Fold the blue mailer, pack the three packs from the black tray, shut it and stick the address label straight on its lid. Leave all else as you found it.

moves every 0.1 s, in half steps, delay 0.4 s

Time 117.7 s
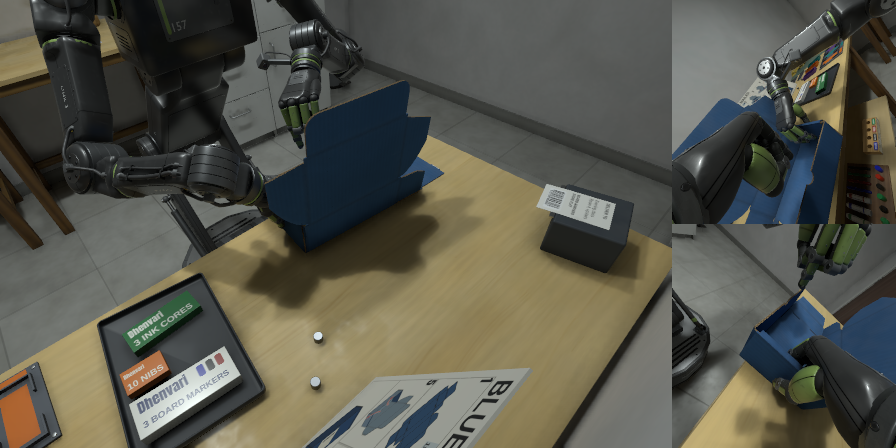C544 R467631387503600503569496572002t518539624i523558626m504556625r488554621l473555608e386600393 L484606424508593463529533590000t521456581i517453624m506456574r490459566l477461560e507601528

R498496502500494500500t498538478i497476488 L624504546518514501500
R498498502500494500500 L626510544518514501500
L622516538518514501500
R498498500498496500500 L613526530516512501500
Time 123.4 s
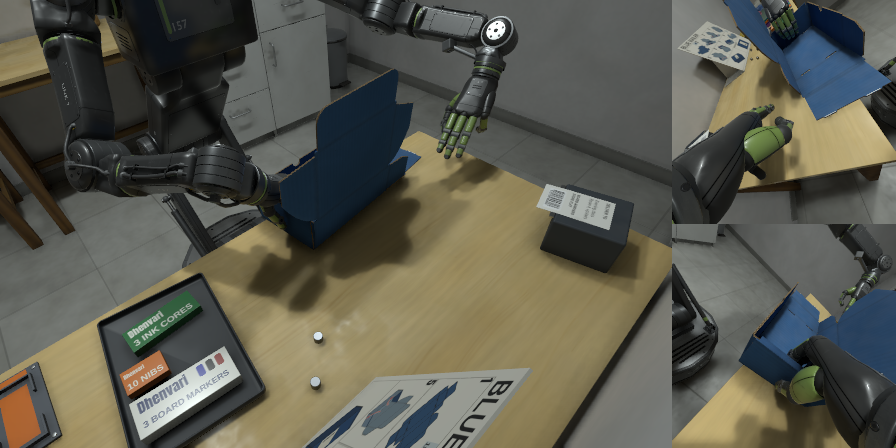C544 R467631387502600503562496578003t512538624i522556625m504556625r488555622l474555609e387599393 L564628447500600500555500584049t542417585i527358599m504347602r483355597l482472593e524575513

R492528504t503539478i495481491r500494497l499499500 Lt504499497l504498498
R492534504t508541476i494479490r500495498 Lt503499497l503498498
R492536502 Lt503499497l503498498
R494538502502498504500 Lt503498497l503498498
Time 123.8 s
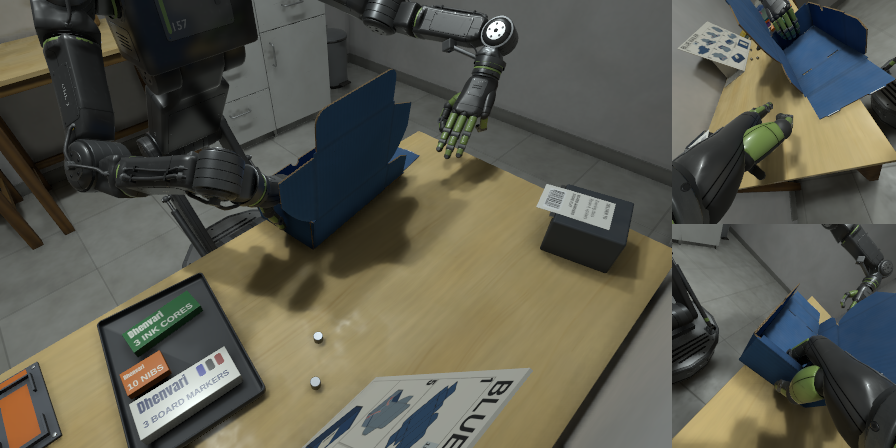C544 R467632387504600503560495580003t513538624i525556625m504555625r488554622l473554608e387599393 L564628448500600500555500584049t547415581i527355595m504347602r483355597l484473589e524575513

R494540502 Lt502498497l503498497
R494542504i497477489 Lt502499497l503498497
Ll503498497
Ll502498497
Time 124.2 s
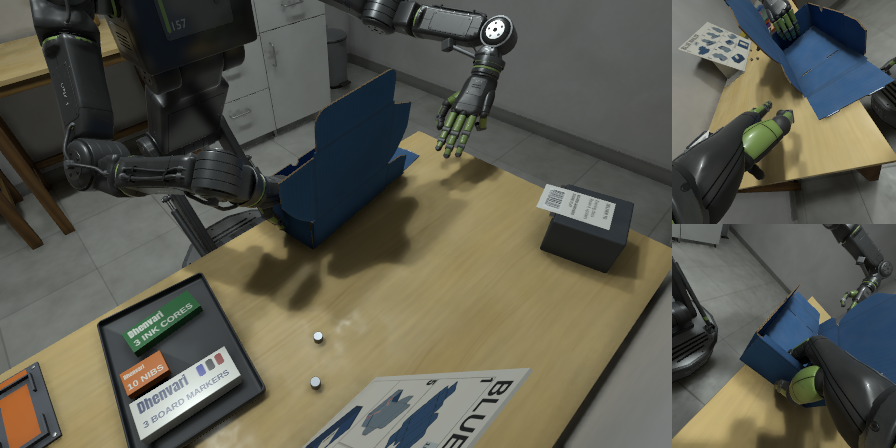C544 R467632387505600503559495580003t513538624i523556625m504556625r487555621l472555609e387599393 L564627448500600500555500584048t550414578i527355595m504347602r483355597l485473585e524575512

Ll502498497
Lt499500501l502498497
Ll502499497
R500506498500502500500 Ll502499497
R496516500502504502500 Ll501499497
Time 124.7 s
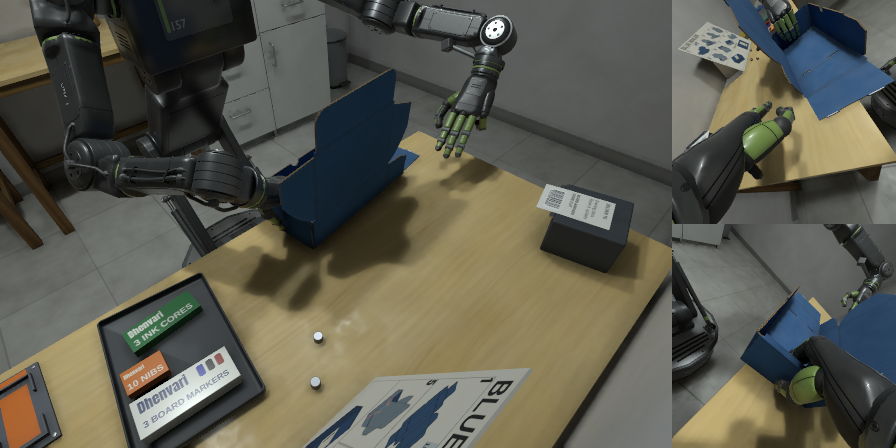C544 R467633387505600503559495581003t514538624i521556625m504555624r487555621l472554609e387599393 L564627448500600500555500584047t552413575i527355595m504347602r483355597l486472578e524575512

R496522502502504502500 Ll501498497
R494514504500504502500 Ll501498497
R494508502500506502500 Ll501498497
R496502502502506500500 Ll501498497
R496498502 Ll500498497
